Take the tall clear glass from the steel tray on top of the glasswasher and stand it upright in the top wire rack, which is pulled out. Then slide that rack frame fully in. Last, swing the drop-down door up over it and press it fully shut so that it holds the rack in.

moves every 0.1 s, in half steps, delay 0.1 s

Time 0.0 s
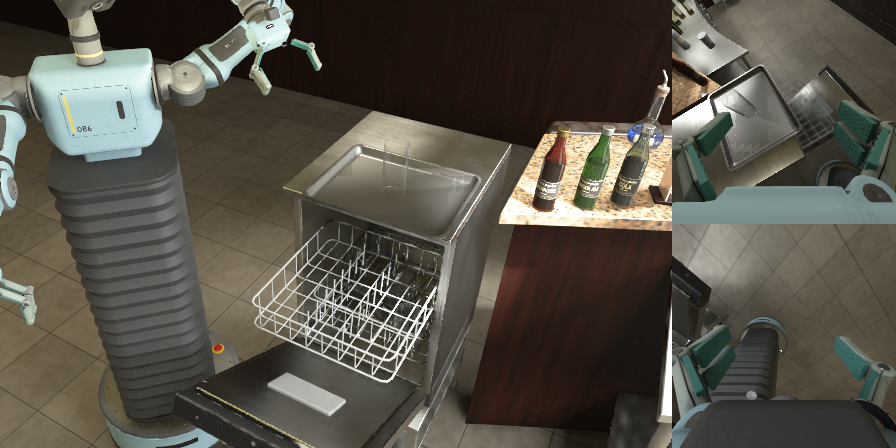C536 R342697432500600500404500472120e327658486 L479620543549570449417519447120e461608625

hold
L506492491497502502500
L516482477489506505500
L530472462479510509500
L544464450473512510500
L557462444470512512500
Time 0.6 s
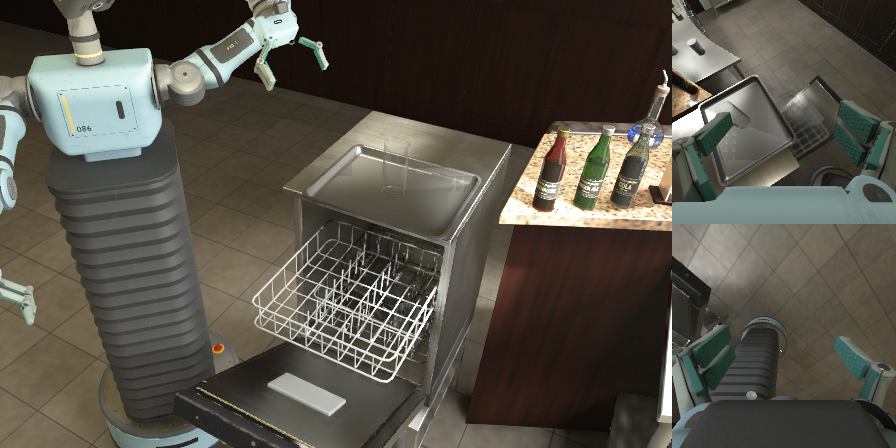C536 R342697432500600500404500472120e327658486 L485614536541566437413508451120e465611621

L567462442467512512500
L576468444464512511500
L584476443463510510500
L588488445465506508500
L592500447467504507500
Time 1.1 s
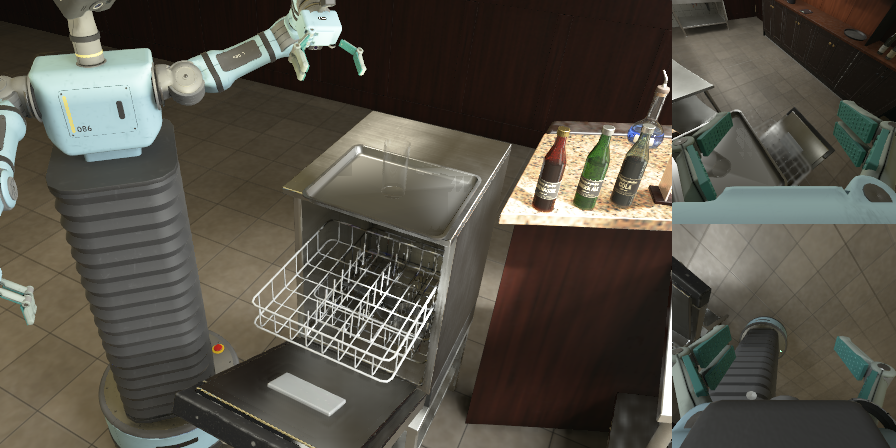C536 R343697432500600500404500472120e327658486 L506608521526548416409484462120e474620611

L597512451466502506500
L596524454466498503500
L597534458467494497500e523566454
L596540461468490495500e519572452
L587540465467488493500e511546469
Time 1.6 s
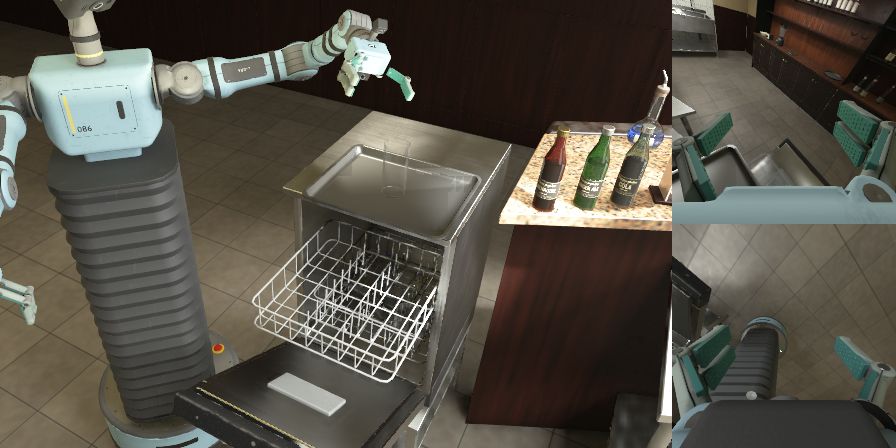C536 R343697432500600500404500472120e327658486 L531616510524523406409471470120e480635600

L579534470467484490500e502524489
L567524482468478487500e501508494
L556510490470476486500e501512497
L544504495474472489500e501512497
L537498498476470492500e500510500
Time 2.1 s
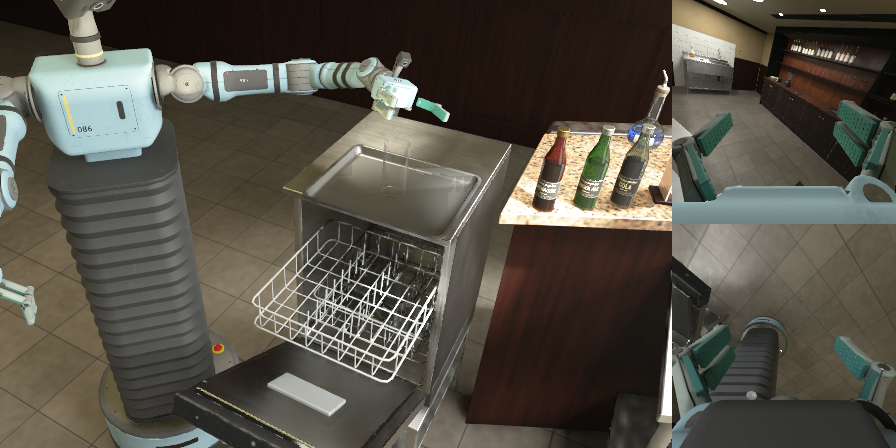C536 R343697432500600500404500472120e327658486 L546621506538496408411471464120e481639598

L532502501480468494500e501510502
L528500506482466498500e501508502
L522504512487466502500e499502498
L521510517492464505500e498516494
L519514519497464509500e502534492
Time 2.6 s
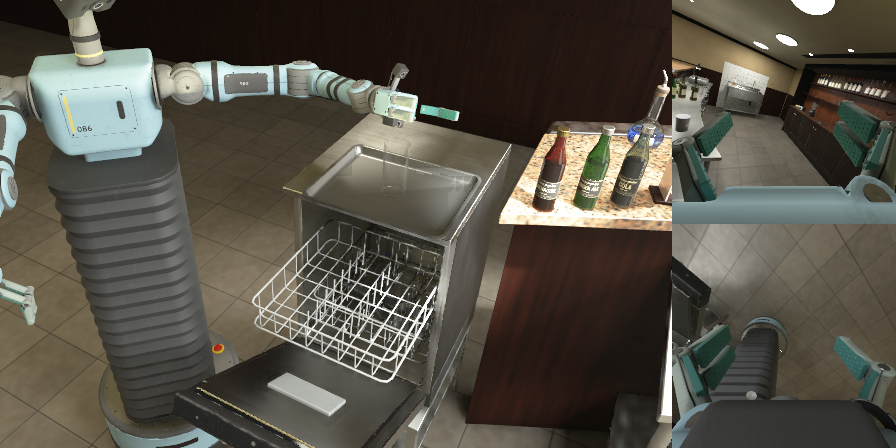C536 R343697432500600500404500472120e327658486 L554622508563481425424466444120e481641598

L516520521500466512500e500534486
L514522525504466514500
L512522526507466515500
L510518527509468518500
L507516526510470520500
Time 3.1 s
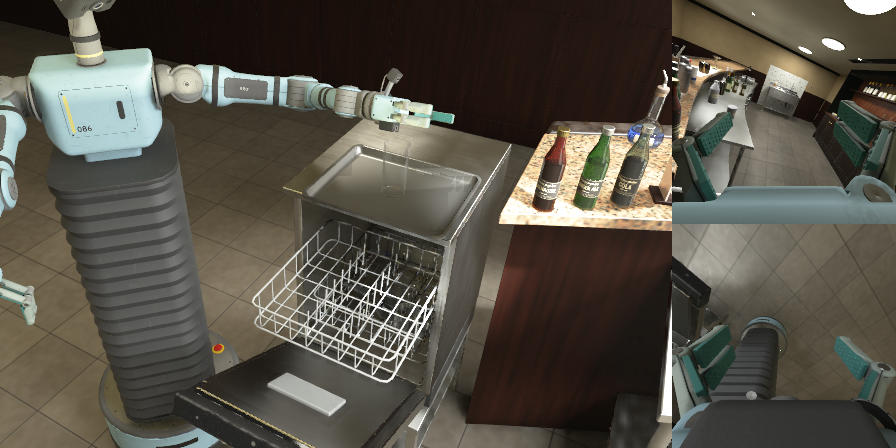C536 R343697432500600500404500472120e327658486 L558628514585493448450460423120e481649594

L506512527510472520500
L507508526509474521500
L510504530508474523500
L510502530509474525500
L510500530509474525500
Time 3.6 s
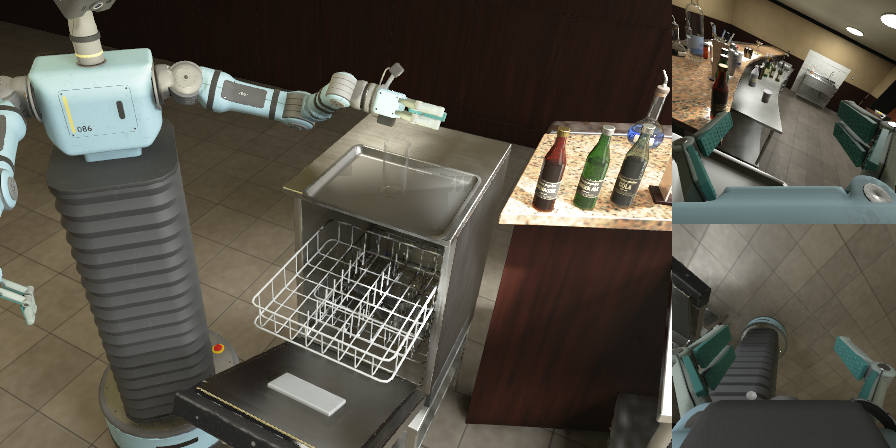C536 R343697432500600500404500472120e327658486 L561631522594518472481461410120e480656578

L509502528507474526500
L509502528506476527500
L506504527507476529500
L500506526509476528500
L497506525510478527500
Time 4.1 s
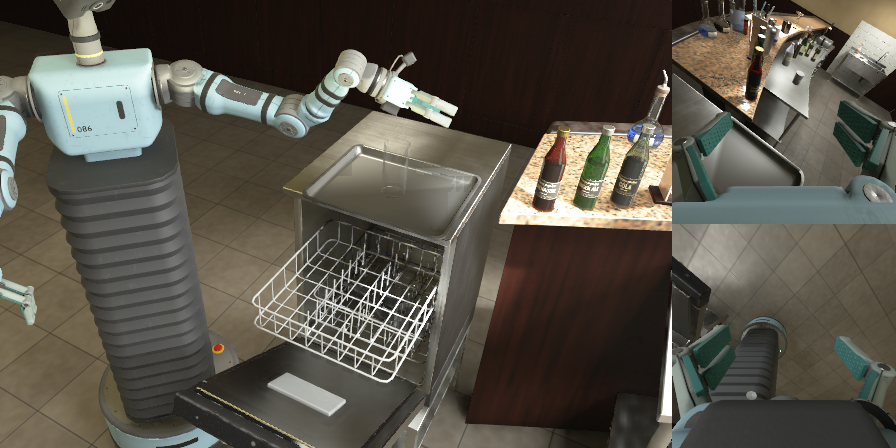C536 R343697432500600500404500472120e327658486 L563633529589545493509467406120e477648560

L492506524512478526500
L486508523515480526500
L484506523516482525500
L481504522520484523500
L481502519519486519500
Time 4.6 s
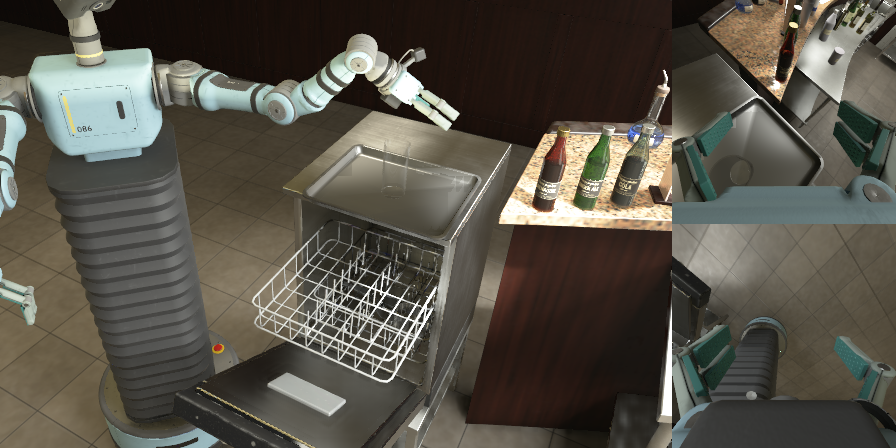C536 R343697432500600500404500472120e327658486 L559635535575565514530485406120e473633550

L485498514514490510500
L492496510510494505500
L497498507
hold
L500500500
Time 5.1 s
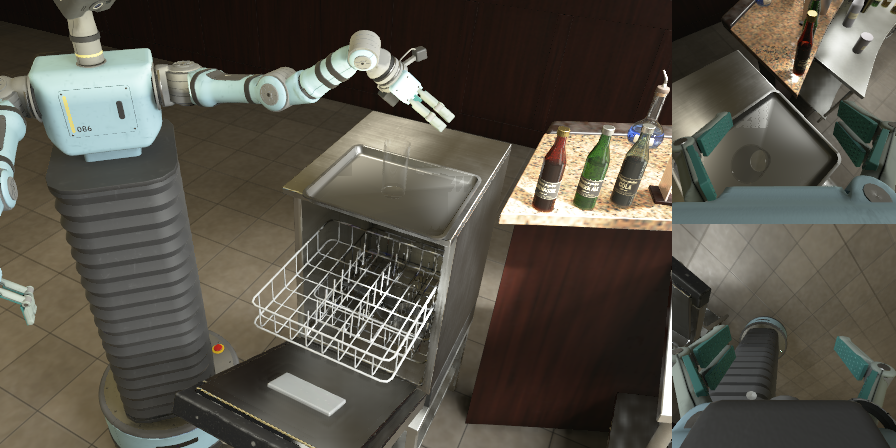C536 R342697432500600500404500472120e327658486 L557635537570568522535495406120e471627548

hold
L493498500500496500500
L483500499501488497500
L473504499502478496500
L467508500505470497500
L463516502507468496500
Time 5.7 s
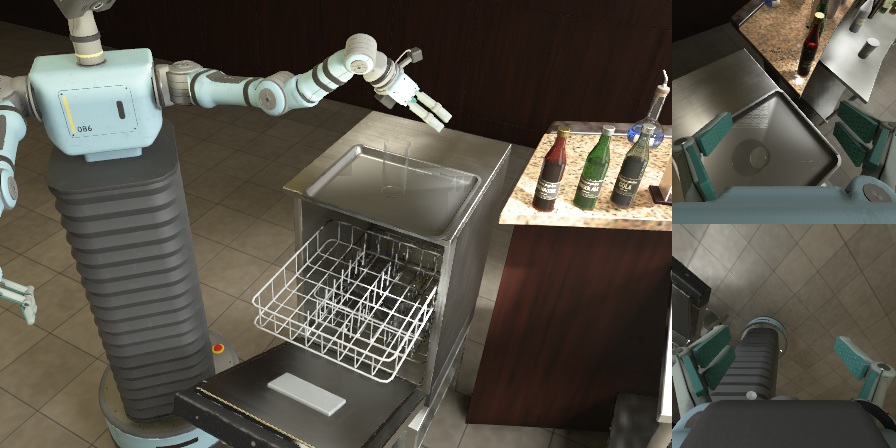C536 R343697432500600500404500472120e327658486 L553636536569566530545494411120e469629544

L461524506508468497500
L464536511506466498500
L469548515506466498500
L473562520506468498500
L475576528507470500500
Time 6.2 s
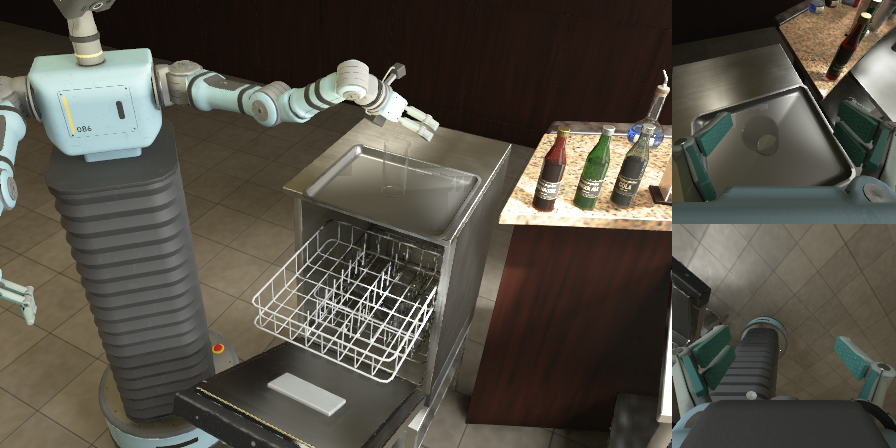C536 R342697432500600500404500472120e327658486 L544645538558562553569497428120e467637540

L481584534506472501500
L489586534503474501476
L492578532503480501500
L495558525503488501460
L496538517501492502460
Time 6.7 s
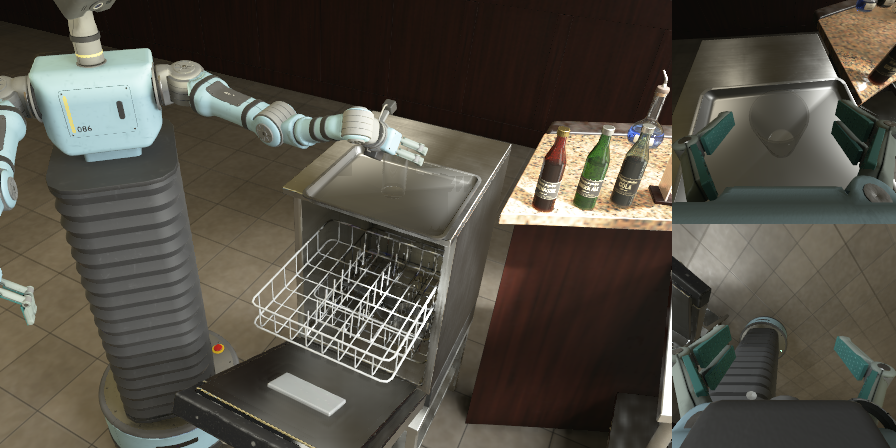C536 R343697432500600500404500472120e327658486 L541664545546559566582499443111e469647543

L498522508499496503460
L498510504498498501478
hold
hold
hold
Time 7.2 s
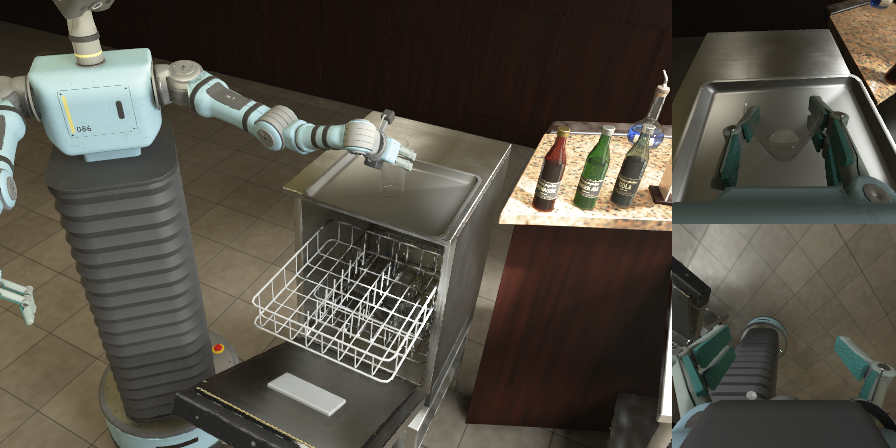C536 R342697432500600500404500472120e327658486 L540670548543558569585499447061e469650544

L510490493501510502500
L515476486500520500500
L516460477500528500500
L511450469500532500500
L502450458500536500500
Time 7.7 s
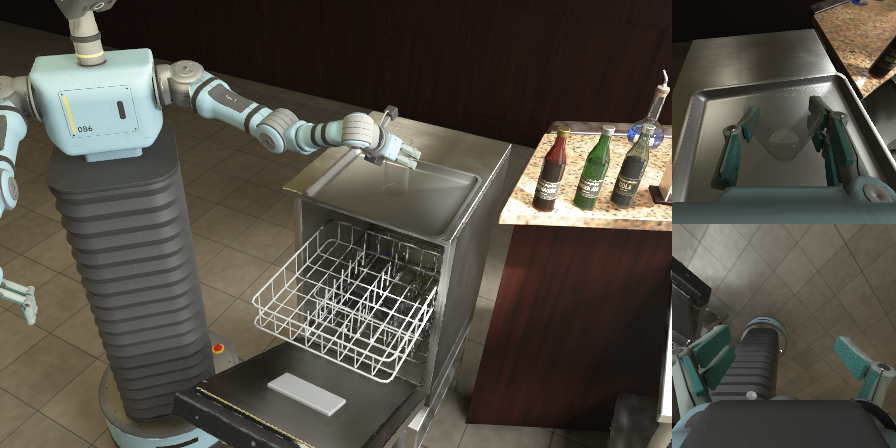C536 R343697432500600500404500472120e327658486 L544664544553559561575501434061e469652545

L492456448501538497500
L484466439501538497500
L477474429500538500500
L468482421500536500500
L456490414500536500500
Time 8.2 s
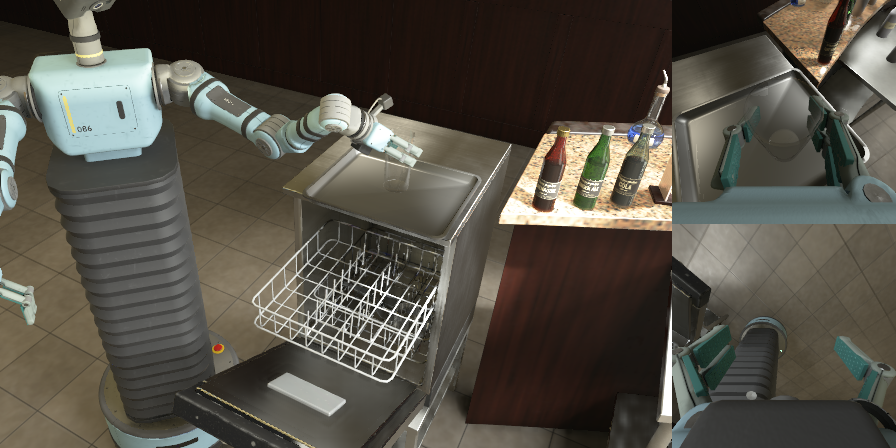C536 R343697432500600500404500472120e327658486 L540655528571559539548500412061e466656542

L446500409500536500500
L439508411500536500500
L435520416500536500500
L430532422500538500500
L427550435500536500500
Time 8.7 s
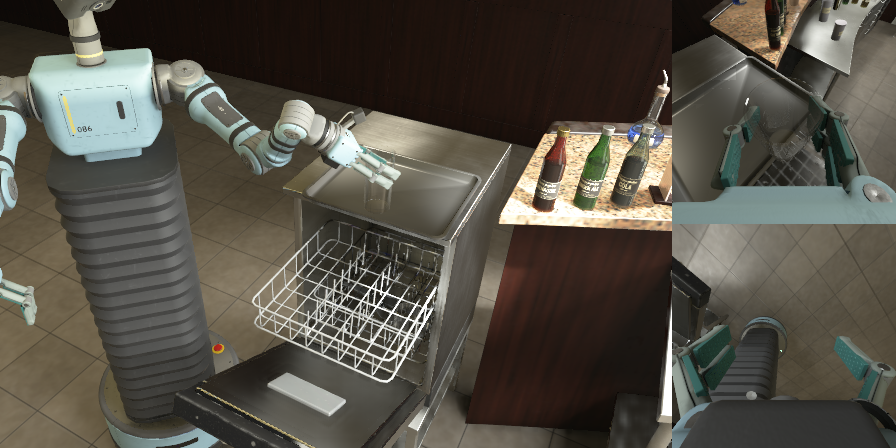C536 R343697431500600500404500472120e327658486 L525657504580558513516500401061e457666536

L430564455499534503500
L431580475499532503500
L437588495501528502500
L440594510501524502500
L443592518502520503500
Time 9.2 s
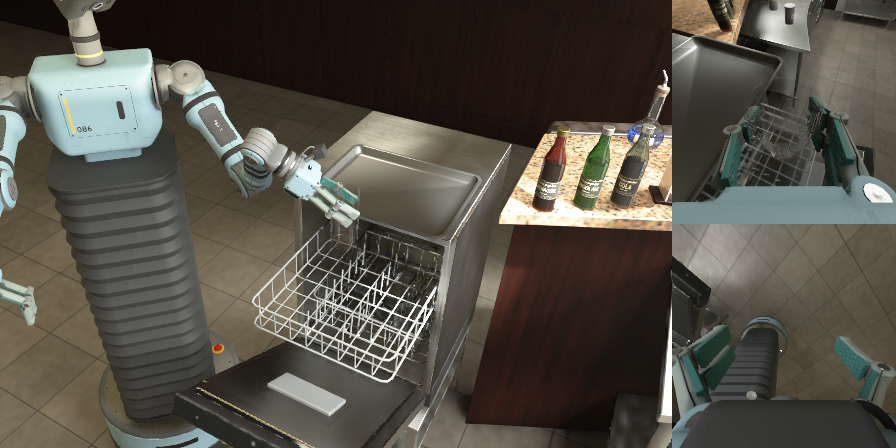C536 R343697431500600500404500472120e327658486 L507676496581557488486500401061e449687546

L440592522502518503500
L439590523502516503500
L434590526501516502500
L432586528501514502500
L429584530501512502500
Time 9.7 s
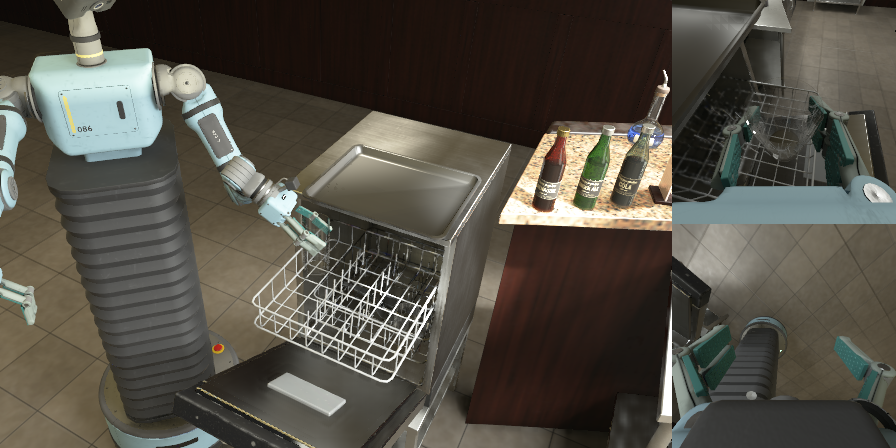C536 R343697432500600500404500472120e327658486 L493698501578558476470500404061e441701562

L430582531501512502500
L434584531501510502500
L442588528501508502500
L463594517
L485594507
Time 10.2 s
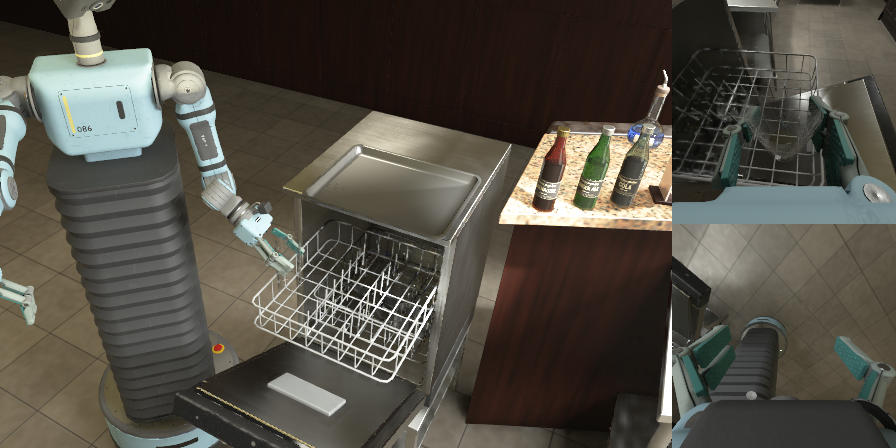C536 R342697432500600500404500472120e327658486 L475720508575558468461500408061e420712580

L495582503
L497558502501502504500
L498530501
L499508503
hold
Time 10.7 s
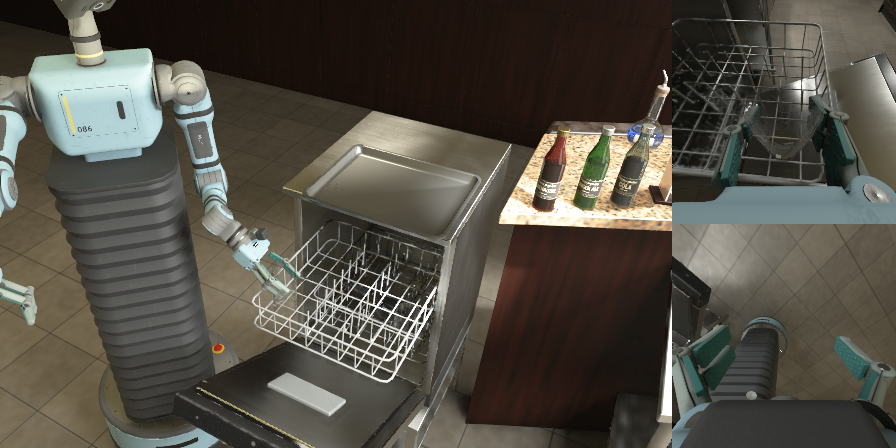C536 R343697431500600500404500472120e327658486 L474739509574559467460500408061e415713585

hold
hold
hold
L500500500
L502504499
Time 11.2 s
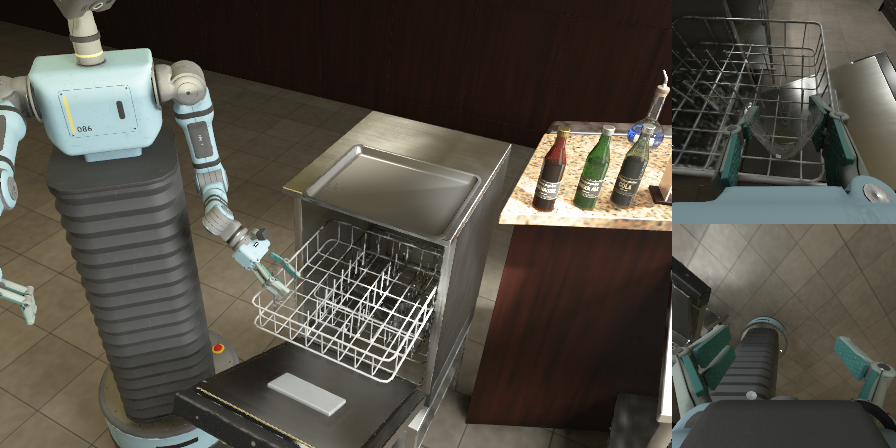C536 R343697432500600500404500472120e327658486 L474739509574559467460500408061e415713585

L503506498
L502506499
L501508497
L499508498
L500508500
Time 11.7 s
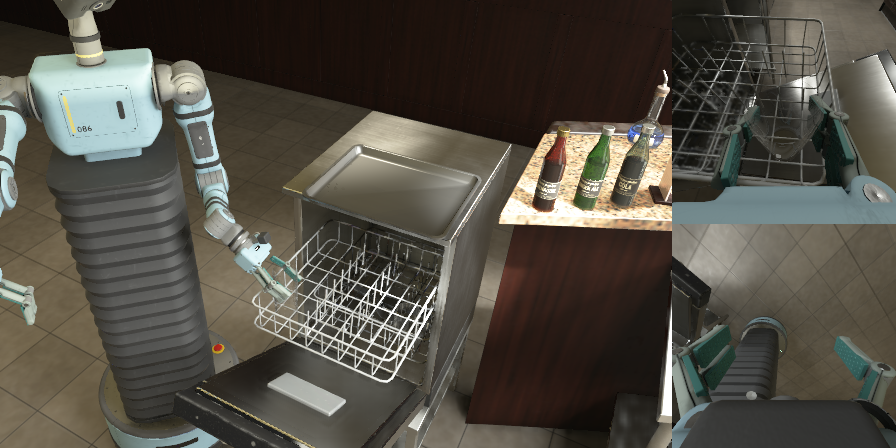C536 R343697432500600500404500472120e327658486 L474741508574559467460500408061e416713585

L500510500
L500510500
L498498501500500500500
hold
hold
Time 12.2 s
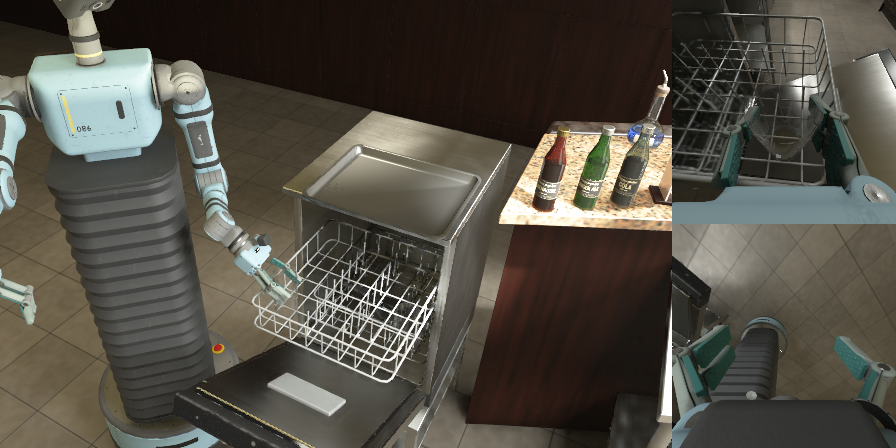C536 R342697432500600500404500472120e327658486 L474742509574558467460500408061e416713585

hold
hold
hold
L498500501500500500531
hold
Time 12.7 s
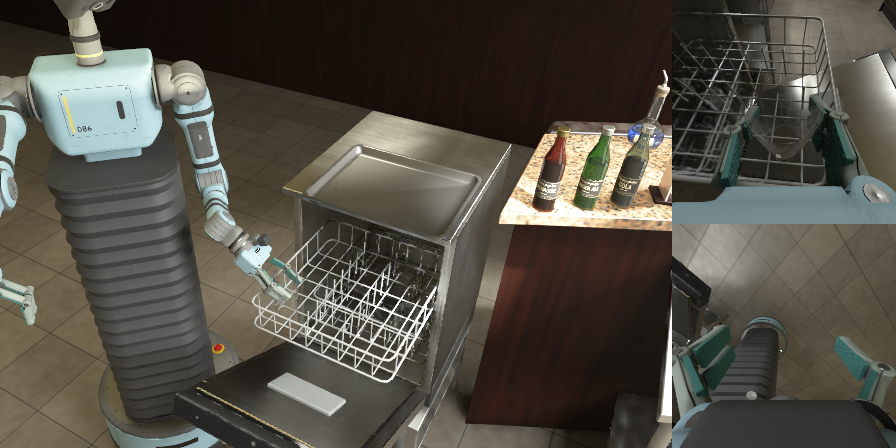C536 R342697432500600500404500472120e327658486 L474742508574558467460500408062e416713585

L500498500
hold
hold
hold
L495476503
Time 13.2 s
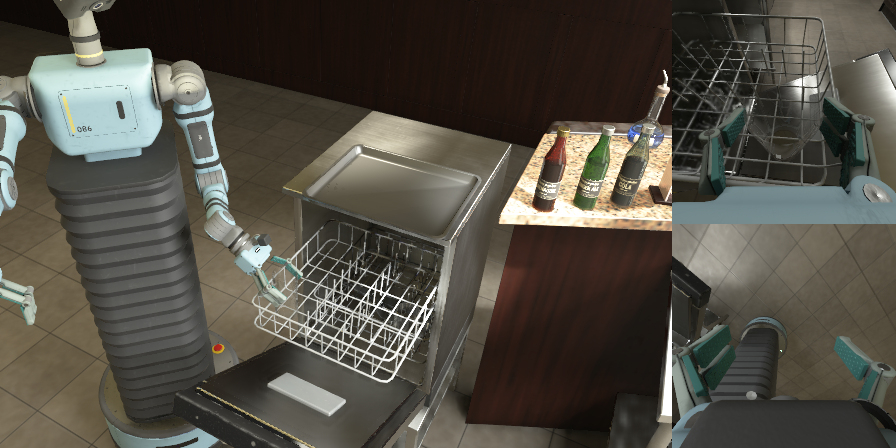C536 R342697432500600500404500472120e327658486 L474742508574558467460500408092e416713585

L490450507
L493426507500496500500
L506414501500490500500
L525434472501486502500
L539464439503488505460
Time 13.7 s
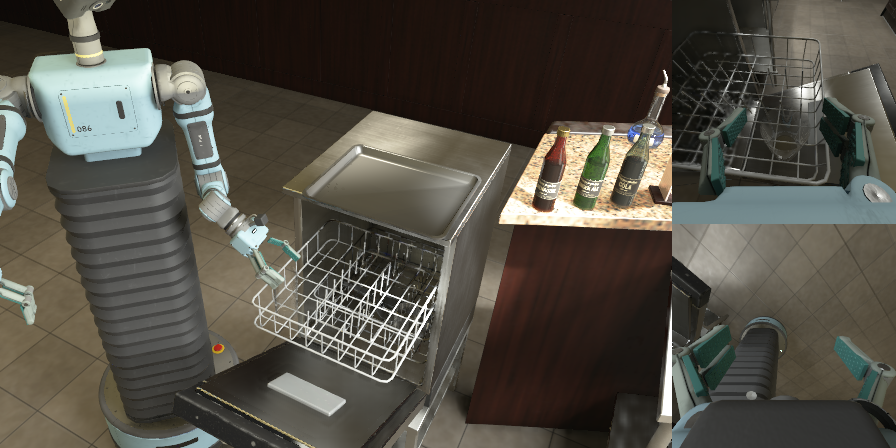C536 R342697432500600500404500472120e327658486 L475725507575559471465499406092e418712578

L527486413504498507460
L503496398504506509460
L487506392504512509500
L478520400502512511500
L479542423499502510460
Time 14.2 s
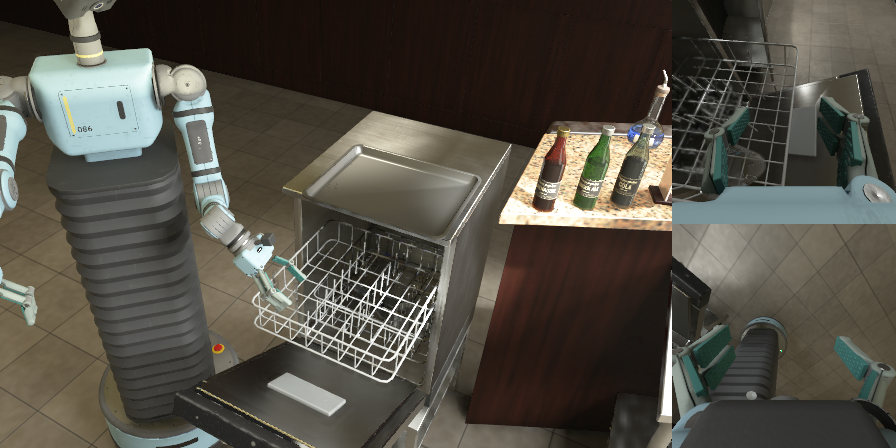C536 R343697431500600500404500472120e327658486 L477726482570566473463502407070e420705553

L482564450498492508460
L487582480498486504460
L492588503498480501469
L499578520498482501500
L503560527498486501500
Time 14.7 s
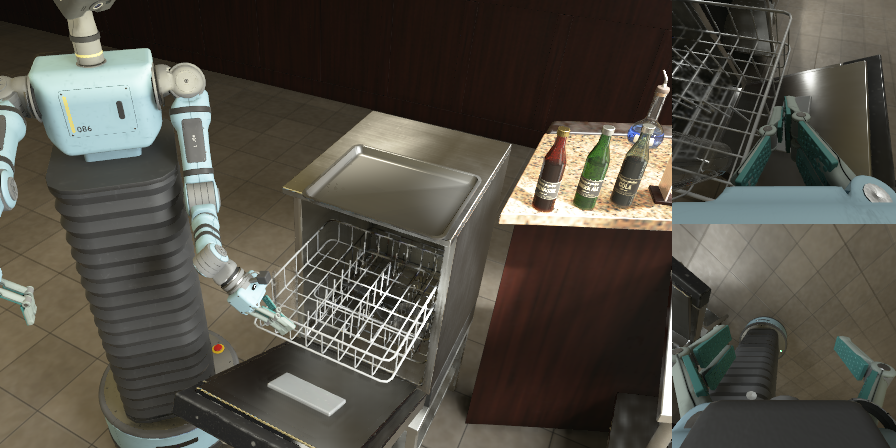C536 R343697432500600500404500472120e327658486 L475744476571568483476501403000e418700544

L509534532498490501500
L517512537498494501500
L526504547499494498500
L536502563499490496500
L545502580501486494500
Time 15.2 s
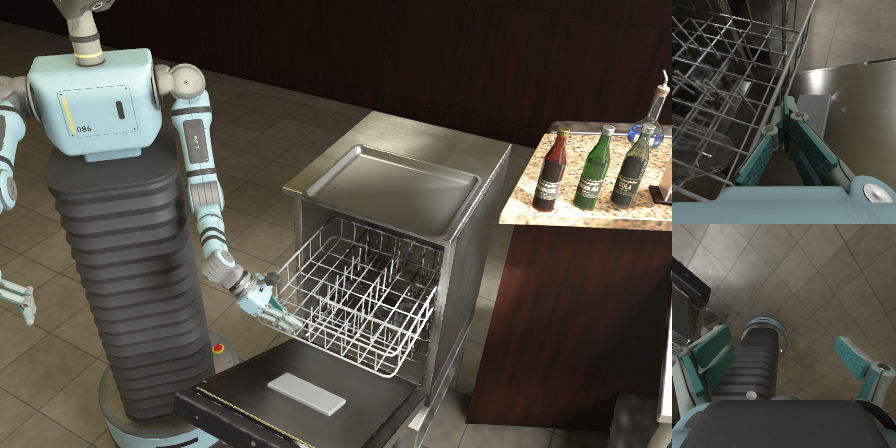C536 R342697431500600500404500472120e327658486 L480750488573567488484499401000e420704552

L553502592500484493500
L556502597501482490500
L557502602501480490500
L557502602502482492500
L557500602502482492500
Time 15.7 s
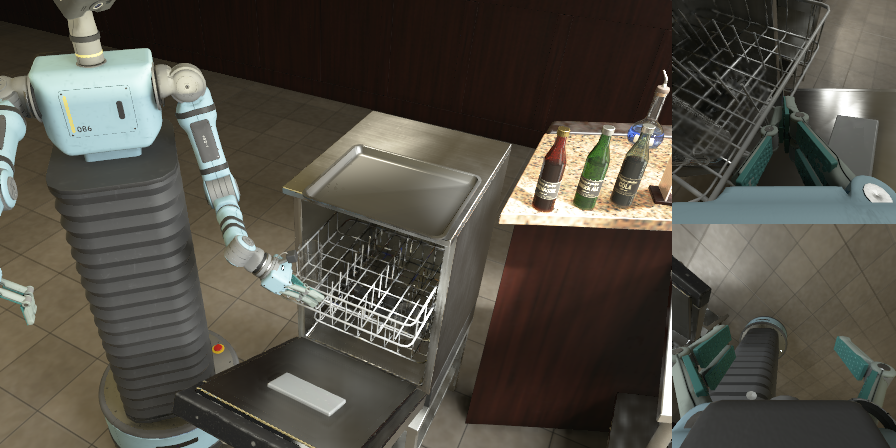C536 R342697432500600500404500472120e327658486 L494751513578562499499500400000e428709570

L556500597501482490500
L555500600501480490500
L550500592502482492500
L547500587503484493500
L536500567503488493500
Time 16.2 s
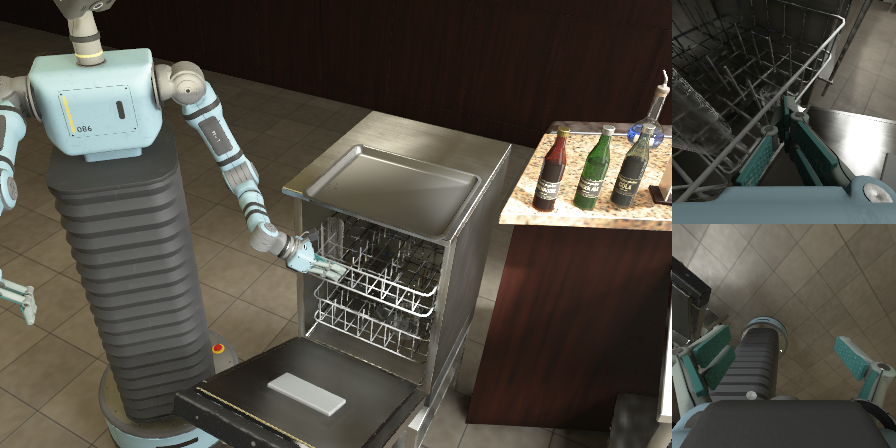C536 R343697432500600500404500472120e327658486 L507751538582556511514499401000e439706586

L526500547504490495500
L513498523
hold
hold
hold
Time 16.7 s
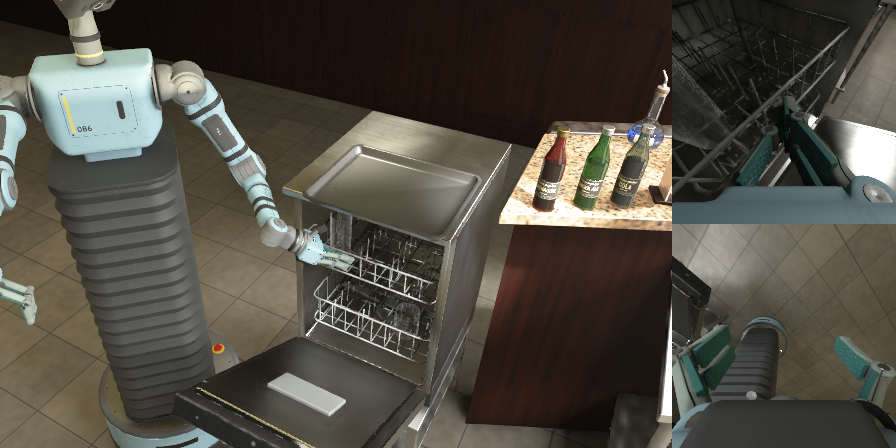C536 R342697432500600500404500472120e327658486 L511751544582555515518501402000e441705589

L498500501
L501500504
L505500508
L507500510
L505500511
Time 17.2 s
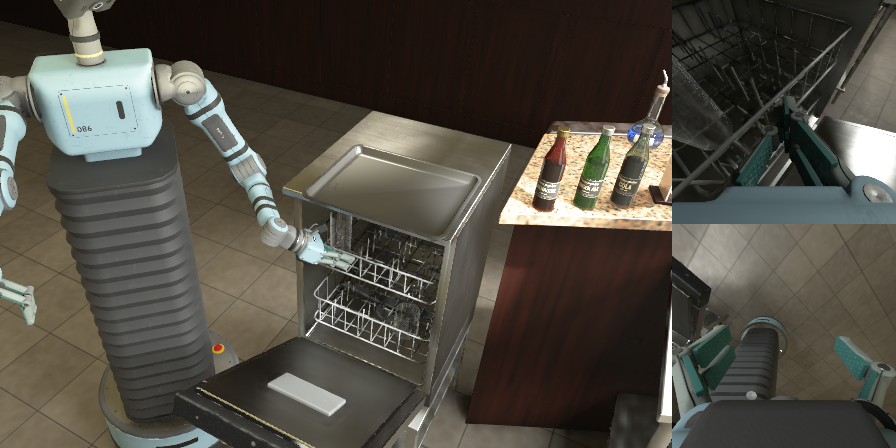C536 R342697432500600500404500472120e327658486 L512751545582554515518501402000e442705590

L505500511
L505500511
L500500500500500500500
L500500500
hold
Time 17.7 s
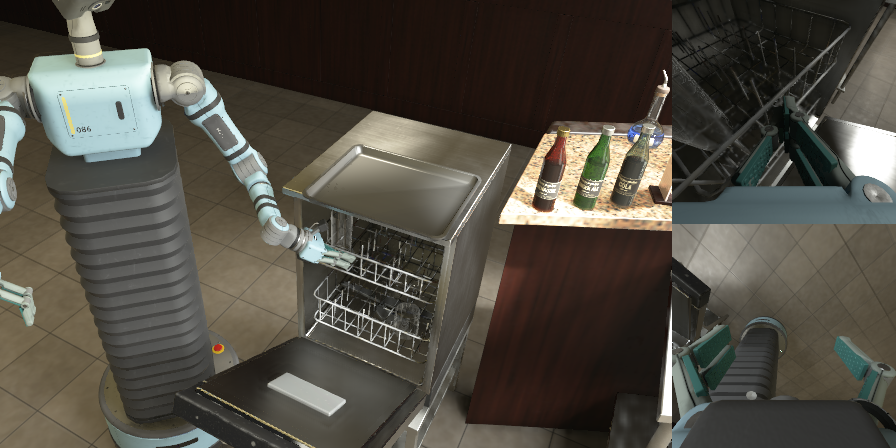C536 R342697431500600500404500472120e327658486 L512751546582555515518500402000e442704591

R499498503
hold
L501500502
hold
L486500497500504500500
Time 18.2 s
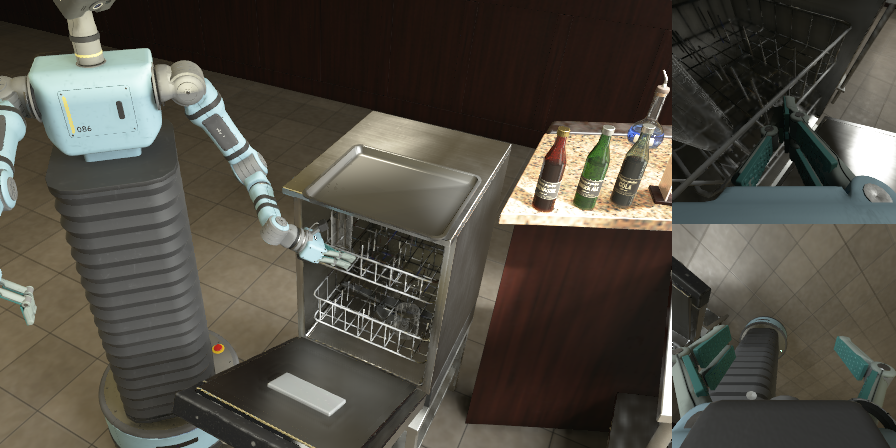C536 R342697431500600500404500472120e327658486 L512751546582555515518500402000e442704591

L464500488502512499500
L441506483503522498500
L426518489505532497500
L419530496507536496500
L421542506508536495500
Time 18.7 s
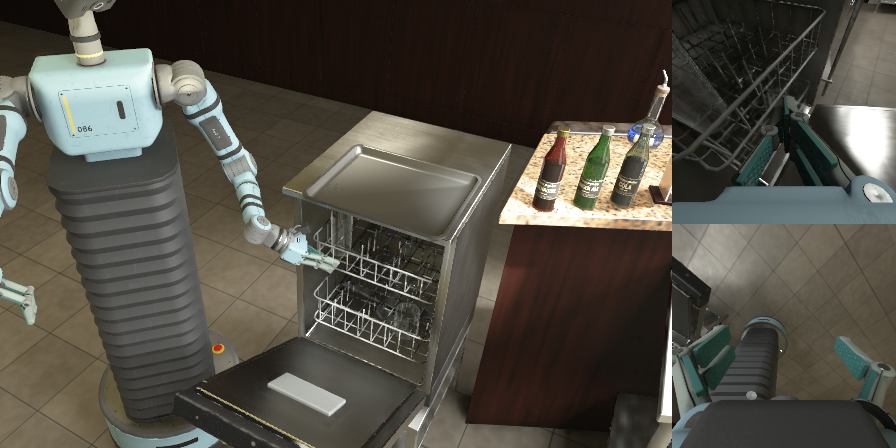C536 R342697432500600500404500472120e327658486 L497754543585553499497504400000e430708599

L424552516508538495500
L427558524508538495500
L430558524509538492500
L431554519511538491500
L435544506509536492500
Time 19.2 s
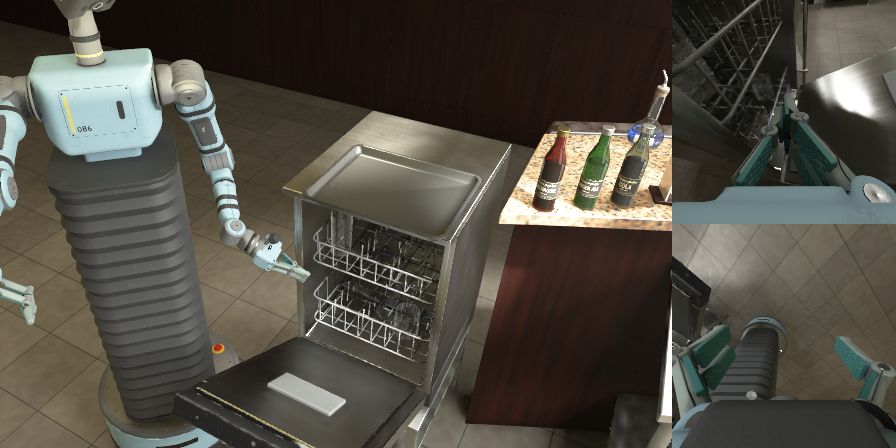C536 R342697432500600500404500472120e327658486 L478768548584548475465515408000e413708610

L437534495507536493500
L439526487509538492500
L445520478509538492500
L445516471506538491500
L448508467506538491500
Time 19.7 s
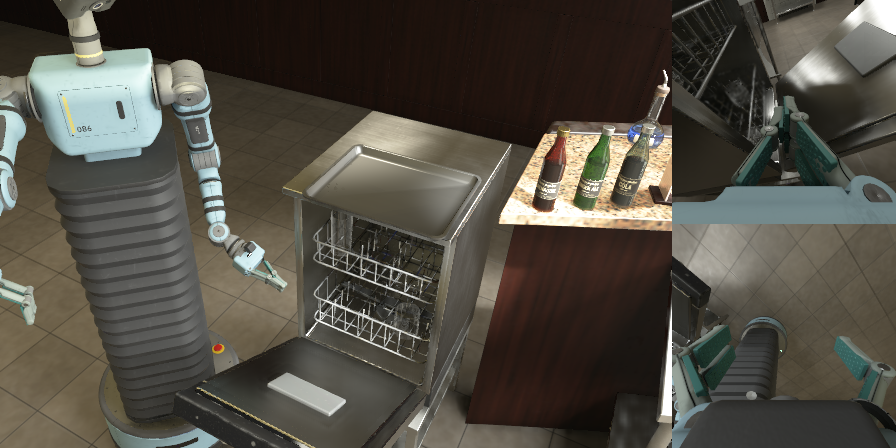C536 R342697432500600500404500472120e327658486 L463774544577543453439526425000e405708612

L447504463506538491500
R500500500 L451500458505538490500
L452496452503538491500
L452492448503538491500
L451490446502538489500
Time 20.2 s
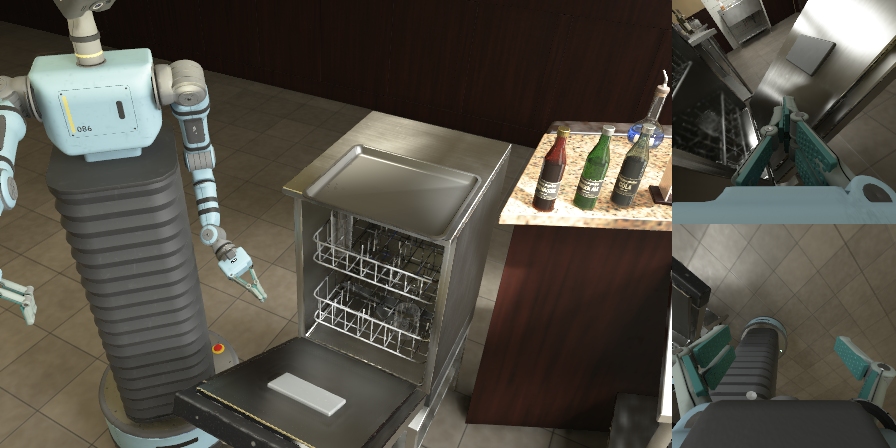C536 R342697432500600500404500472120e327658486 L450774532562539432421536450000e402708611

L452488445502540489500
L458488446501538490500
L461486447501534490500
L467488457500528493500
L477490468499520496500
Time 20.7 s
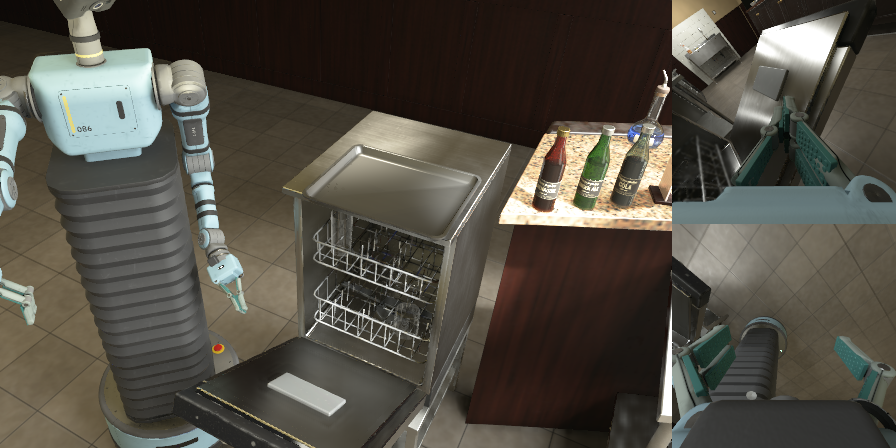C536 R342697432500600500404500472120e327658486 L439771519543535417414545475000e402709608

L485492481499514498500
L495496492499506498500
hold
hold
hold
